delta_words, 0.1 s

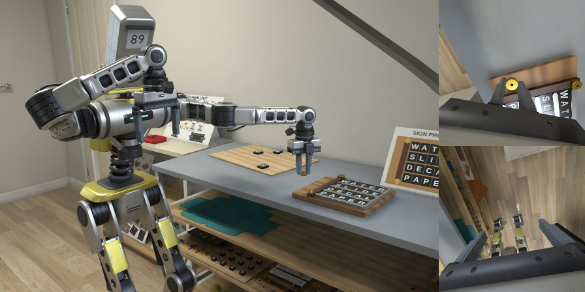R -175 212 1016, 0 100 0, -70 0 -71, 110. L 293 433 1319, -1 100 1, 96 0 26, 25. Base. Camera 519, -1 24 97, 100 4 0

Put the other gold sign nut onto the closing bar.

R right 0 tipaway 0 L right 8 down 1 near 59 ccw 20 close 9 B500500500
